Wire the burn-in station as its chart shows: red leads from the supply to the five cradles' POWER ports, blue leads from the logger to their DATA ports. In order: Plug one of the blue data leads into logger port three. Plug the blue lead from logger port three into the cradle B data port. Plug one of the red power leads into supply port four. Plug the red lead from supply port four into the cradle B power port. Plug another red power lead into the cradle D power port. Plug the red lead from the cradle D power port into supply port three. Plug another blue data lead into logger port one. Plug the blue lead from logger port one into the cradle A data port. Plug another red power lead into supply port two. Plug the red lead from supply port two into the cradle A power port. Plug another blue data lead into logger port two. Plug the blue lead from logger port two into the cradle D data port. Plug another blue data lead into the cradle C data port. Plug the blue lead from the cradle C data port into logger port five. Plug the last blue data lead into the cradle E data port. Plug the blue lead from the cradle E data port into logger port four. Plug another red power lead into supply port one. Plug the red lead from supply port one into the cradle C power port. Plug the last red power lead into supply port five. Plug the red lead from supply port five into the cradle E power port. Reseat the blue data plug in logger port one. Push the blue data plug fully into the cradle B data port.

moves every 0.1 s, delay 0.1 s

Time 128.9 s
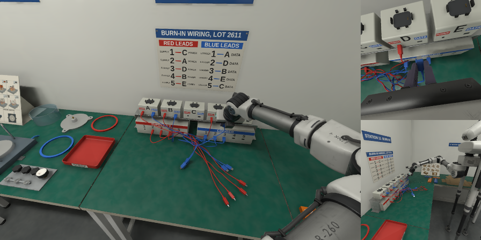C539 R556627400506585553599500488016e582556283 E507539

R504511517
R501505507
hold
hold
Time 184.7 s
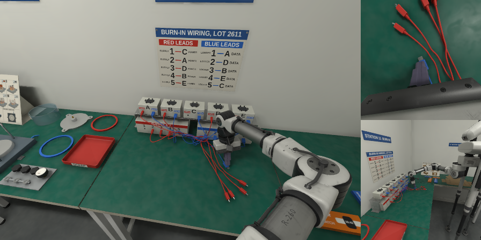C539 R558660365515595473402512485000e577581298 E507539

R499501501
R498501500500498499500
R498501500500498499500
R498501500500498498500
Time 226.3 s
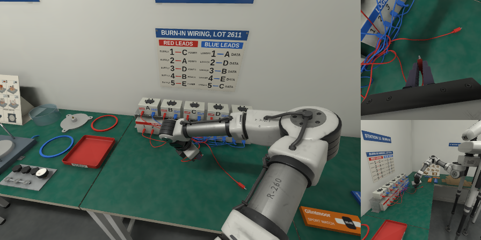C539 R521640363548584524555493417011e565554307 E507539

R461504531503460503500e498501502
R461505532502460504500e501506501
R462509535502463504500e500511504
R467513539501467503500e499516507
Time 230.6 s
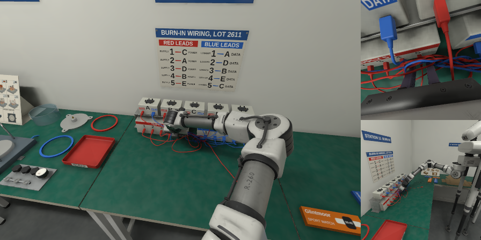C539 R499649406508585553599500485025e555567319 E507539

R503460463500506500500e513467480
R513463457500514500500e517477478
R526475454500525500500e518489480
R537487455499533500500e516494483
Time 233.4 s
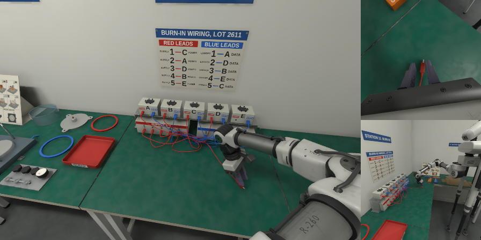C539 R569655339541584465435500424025e582567288 E507539

hold
R500502500500503500500
R499505500500507500500
R499506500500509500500
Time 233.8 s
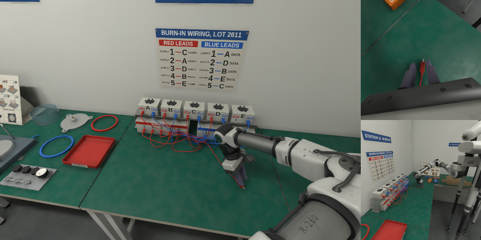C539 R568656340540584464433500426025e582568288 E507539

R499507500499509500500e497502506
R497509500499508500500e489486515
R498510501500508500500e482470520
R500511502501506499500e482474519
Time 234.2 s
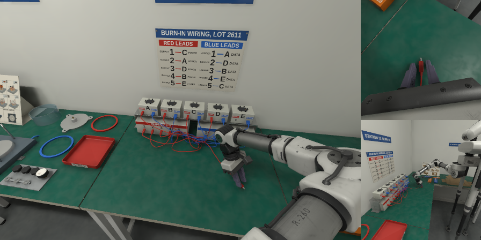C539 R567659340536584459425499434025e580567292 E507539

R500512501500503500500e485483515
R500509500500501500500e492494509
Re497497503
hold
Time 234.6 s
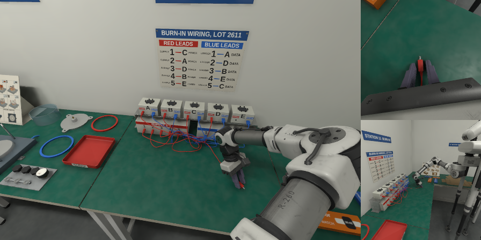C539 R568662340534584457421501438025e574559299 E507539

hold
R500503500500500501475
hold
hold
hold
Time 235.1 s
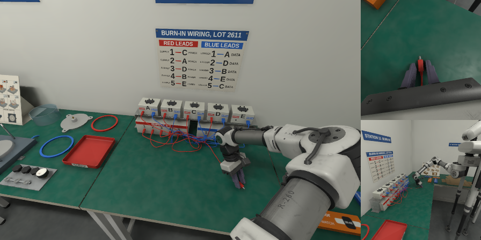C539 R568662340534584457421500439019e574559299 E507539

hold
hold
R498495498
R498482497e506494489
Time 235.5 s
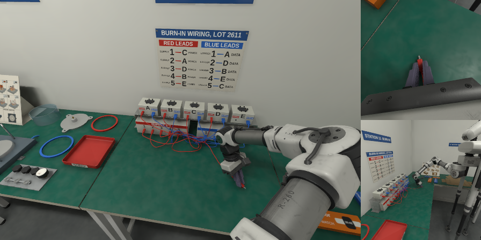C539 R568662341534584457421500438011e574559298 E507539

R500463499500497500500e507487484
R501450502500491500500e507482481
R502449510500481500500e504482484
R503458520500470500500e502487489
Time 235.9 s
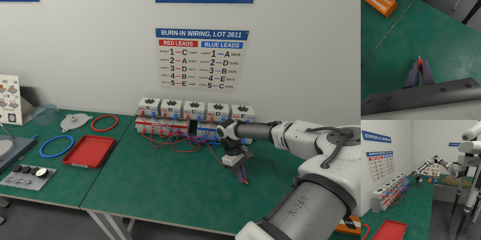C539 R567652340535584458423500436011e576554292 E507539

R503469527500462499500e502494492
R503477530500459499500e507505491
R503483531500459500500e509506488
R503488531500459500500e511510486
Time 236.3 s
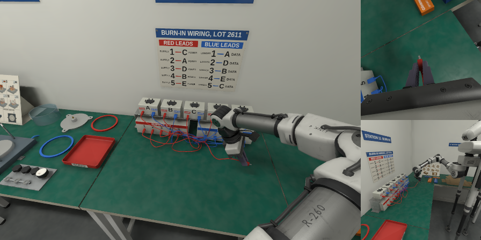C539 R569634350551584481466500406011e578551288 E507539

R503489532501459500500e511508484
R503490532501460500500e509502483
R503489531501459500500e507496481
R502490531500459500500e508498479
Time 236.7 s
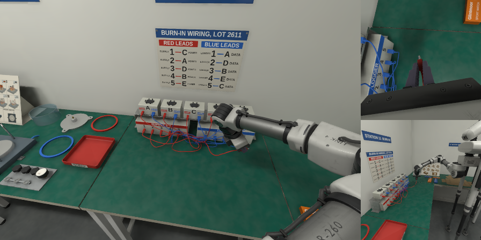C539 R570630362553584509517500402011e582553281 E507539

R502489531500459500500e508501480
R502490532500459500500e508504482
R503492534501459500500e507509488
R503493537501459500500e507516494
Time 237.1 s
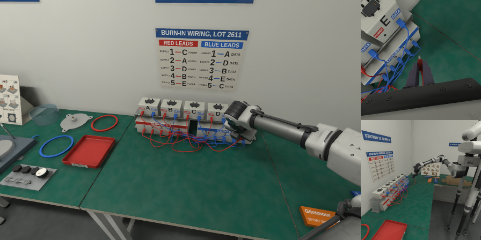C539 R571625377536584540575499434011e585553274 E507539

R504500541500464500500e504523507
R505510545500473500500e498527524
R504516542500483500500e494525529
R503516532e493519525
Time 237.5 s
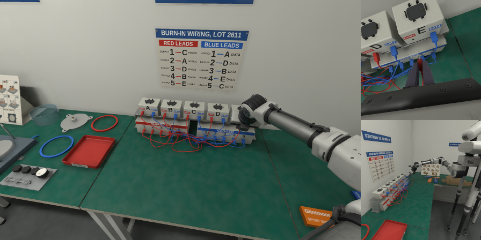C539 R572625392514585552597500475011e587562277 E507539

R502511518e495512516
R501506507e498505506
R500502501500500500500e499499502
R500501500e500499499
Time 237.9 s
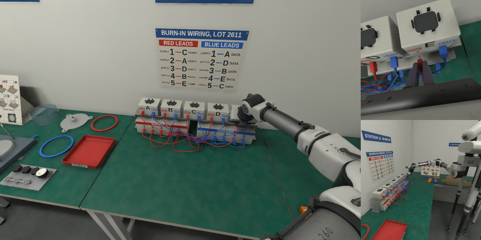C539 R573630403508584553599500485011e585568284 E507539

hold
R500500502
R500499506
R501500510499499500500
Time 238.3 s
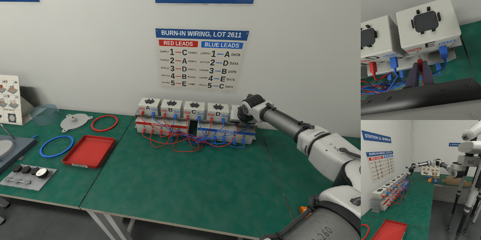C539 R574630403508584553599500485011e584568284 E507539

R501501511
R501501511
R502502512
R502502512
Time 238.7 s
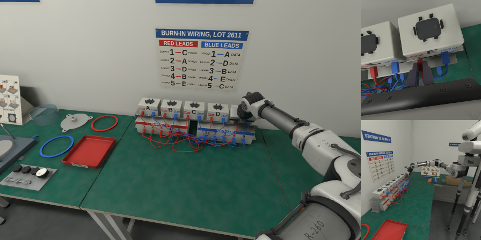C539 R574630407508585552599500486011e583569289 E507539

hold
hold
R500501503
R500501499
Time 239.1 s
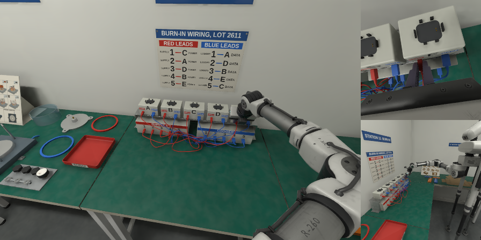C539 R574630409508586551599500486011e582570290 E507539

R500501498
hold
hold
R499500499500500500519
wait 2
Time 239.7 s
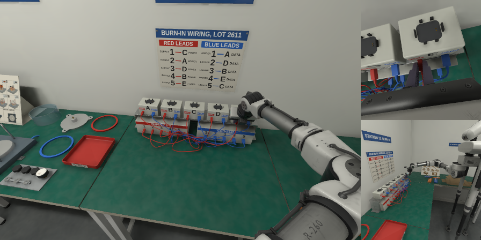C539 R574630408508585553599500486011e583569288 E507539

hold
hold
hold
R499498495e501493496
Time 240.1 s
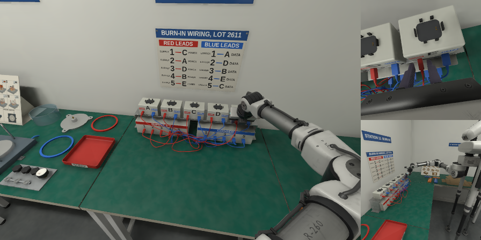C539 R574630408508585553599500486030e583569288 E507539

R498493485
R498487472
R497483462
R500485454e513482457
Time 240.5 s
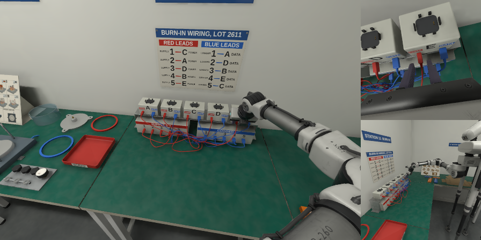C539 R573627402508585553599500486030e585565283 E507539

R504491448e512483452
R509497445500501500500e511489447
R512502446e509495446
R515505446e506498446
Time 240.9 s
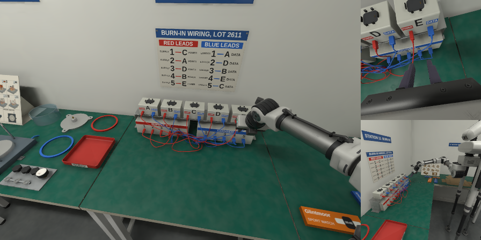C539 R574623381508584553599500485030e590559263 E507539

R516507446e503499445
R516508448501500500500e500502445
R516508451e497504448
R513507459e495503456
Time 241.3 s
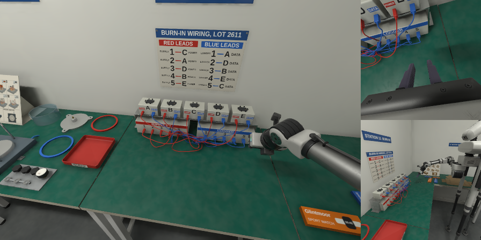C539 R581626358509584554599500485030e591559240 E507539

R509505470e495502469
R505503483e497502482
R503502493e498499494
Re500500499
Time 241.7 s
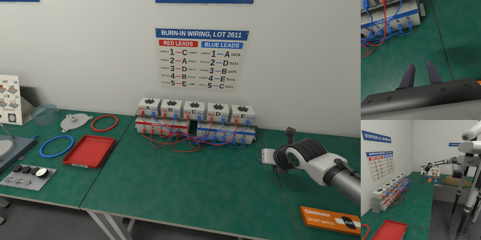C539 R585628345509584554599500485030e590560225 E507539

hold
hold
R491499508500500500494
R481497518
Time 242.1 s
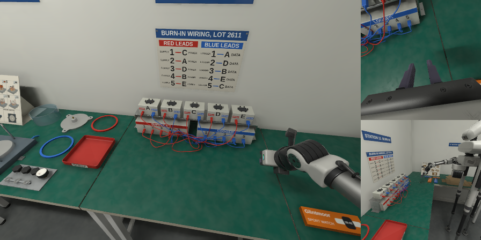C539 R585628345509584554599500485030e589560225 E507539

R470496528499500500500e504492536
R464495534498501500500e503490546
R460494538e501492553
R458495540499502501500e499495555
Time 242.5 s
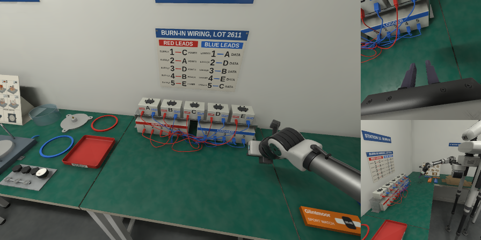C539 R574626355509585553599500484024e591558239 E507539

R458496540499502501500e495496557
R459497541499502500500e491498558
R460499542499502500500e487500559
R462501543499502501500e484502557
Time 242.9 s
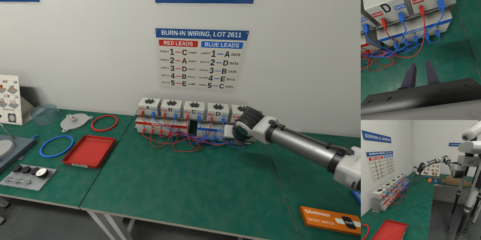C539 R557624372510585551598500481024e589556263 E507539

R465504542499502501500e481505555
R469508540499502500500e480508550
R475515537499502500500e481512543
R482522533500502500500e483516536
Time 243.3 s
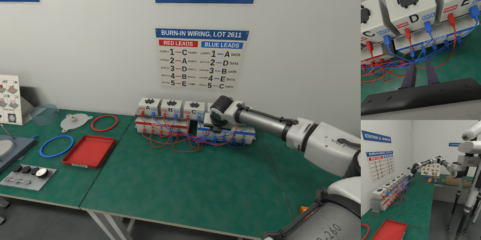C539 R543626388510586549598500479024e582558286 E507539

R490527524e489518524
R496530515e494519515
R500531509e496519511
R500529506e497516508
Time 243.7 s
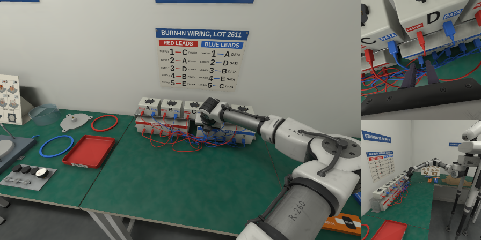C539 R537635400512587548597500476024e576565298 E507539

R500525505
R500520503
R500511502
hold
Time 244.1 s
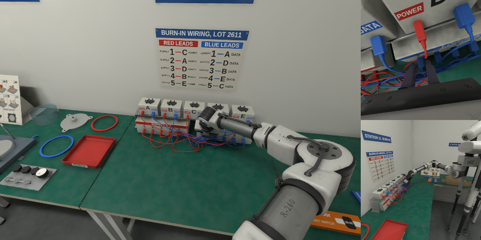C539 R537647403512587549597500477024e575571301 E507539

R500501500
hold
R500502500
R500505502
R500509504
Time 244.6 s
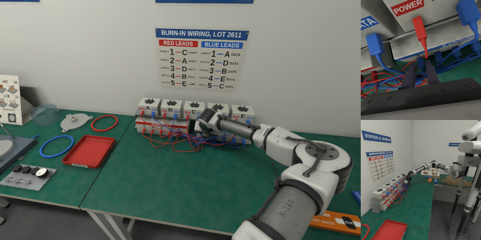C539 R537649403512586549597500477024e575572301 E507539

R500512505
R500514503
R500513501
R500511501
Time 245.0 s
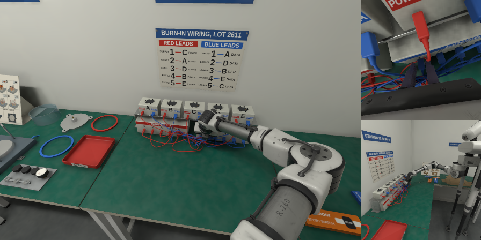C539 R536652405512586549597500477024e574575302 E507539

R500508500
hold
R500505499
hold
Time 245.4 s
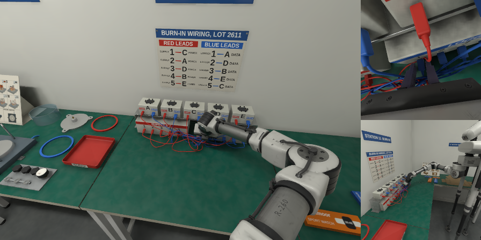C539 R536654406511586549597501477024e574577303 E507539

R500505499499500500490
R500505499499500500490
R501504499499500499490
hold
R500503500500500499490
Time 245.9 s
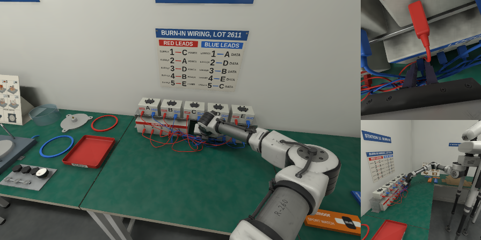C539 R536655405511587549597501476020e574577303 E507539

R500503500500500500492
R500503500500500500492
R500503499499500500492
Re499497501
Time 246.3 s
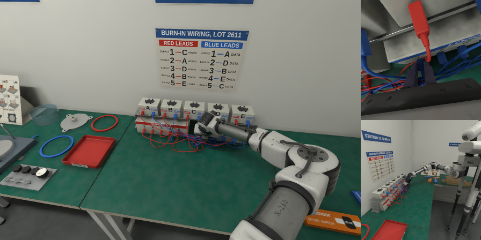C539 R536655405511586549597501476016e574577303 E507539

hold
hold
hold
R499503496
R499502493499499500500
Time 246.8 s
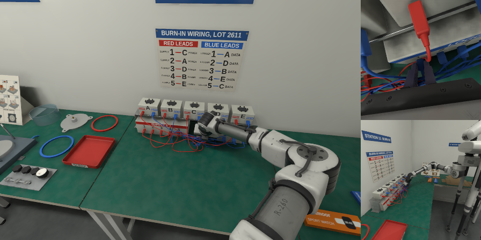C539 R537655405511586549597501476016e574576303 E507539

R499502490499497500500
R499502489499495500500
R499502489498495500500
R500502493499495500500
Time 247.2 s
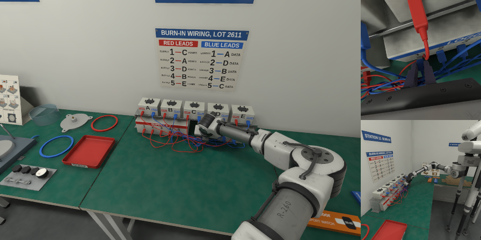C539 R536655403510586550598501480016e575576301 E507539

hold
hold
R500501498499499499500
hold
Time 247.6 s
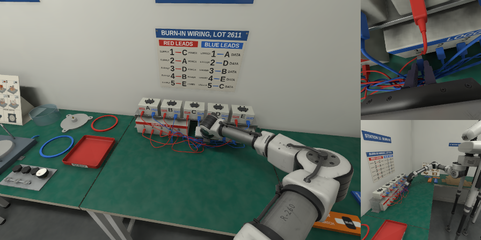C539 R536655402507586550599501484016e577576299 E507539

hold
R498502503500500500500
R497503506
R499504505
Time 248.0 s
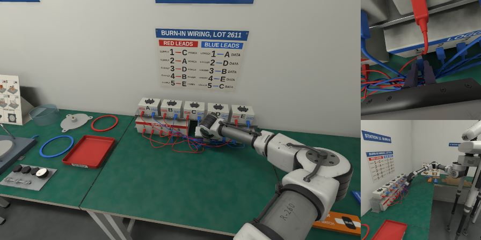C539 R536655402507587549599500485016e576576300 E507539

R502505502
R506505500
R508504499e502498497
R509504499
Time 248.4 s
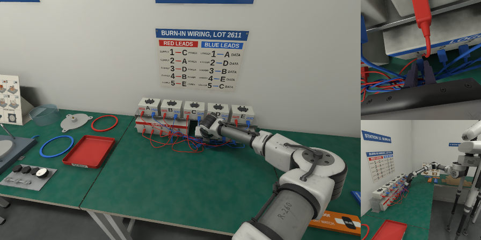C539 R537656403507587549599500485016e576577300 E507539

R508502498
R504500497
R499497496
R494495496
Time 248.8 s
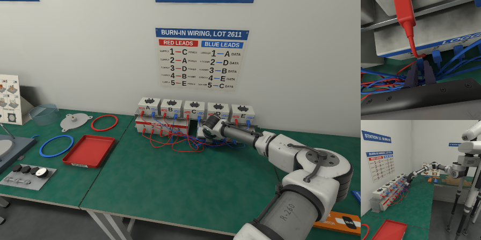C539 R539657402507587549599500485016e577576299 E507539

R491495497
R493496499
hold
hold
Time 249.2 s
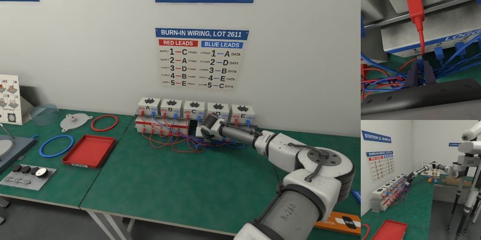C539 R537655401508587549599500485016e577575299 E507539

hold
R499500504
R499499507
R500500509
R502500510
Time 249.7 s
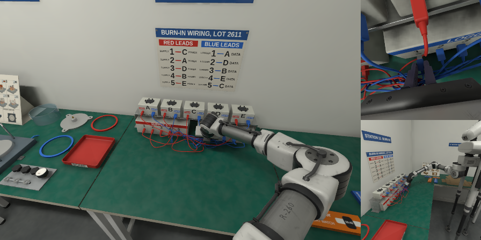C539 R536655402508587549599500485016e576575300 E507539

R502501511
R502501513
R501502511
R501502508
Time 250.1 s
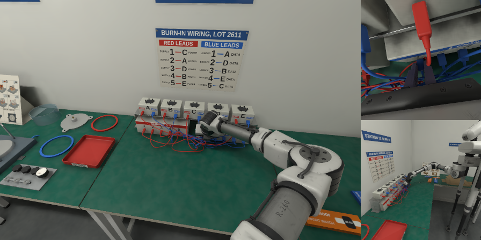C539 R537654406508587548599500485016e574576303 E507539

hold
hold
R500502502e500497500
R500502499
R500502498
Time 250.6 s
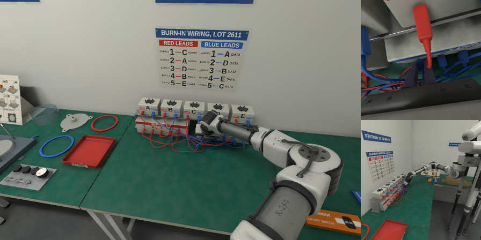C539 R537655406508587549599500485016e574576302 E507539

hold
hold
R499501498499500500510
R499501498499500500507
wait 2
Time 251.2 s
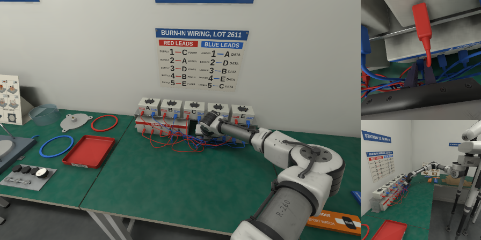C539 R537655405508586550599500485016e575576302 E507539

hold
hold
R501495499
R500485496
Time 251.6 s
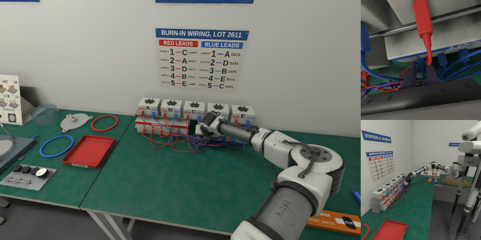C539 R537655405507587549599500485023e575576302 E507539

R499474493
R499466491e505479490
R500461488e505474488
R502458484e507473483
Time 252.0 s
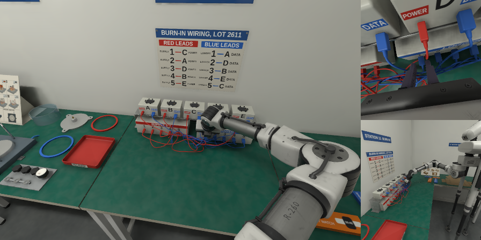C539 R537643402508587549599500485023e576570299 E507539

R506462474500500500500e512474473
R511471461501500500500e517477462
R516482451e520481452
R519491446501500500500e519487448
